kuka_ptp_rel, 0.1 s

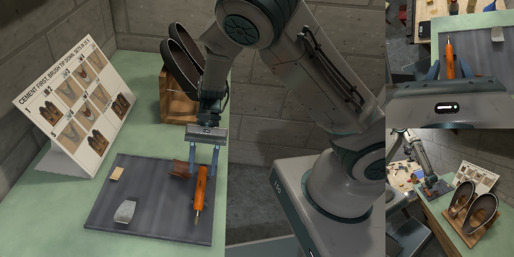R joints 8 43 -46 129 65 76 3, 365 -140 99, 21 63 -75, 95 -31 0, 49. Torso joints 554. Camera 501 311 665, -17 -73 -66, -98 19 4

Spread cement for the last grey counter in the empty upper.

PTP_REL {A1 0.87, A2 1.68, A3 1.27, A4 0.09, A5 1.48, A6 -0.75, A7 -1.72}
GRIP(46.1)
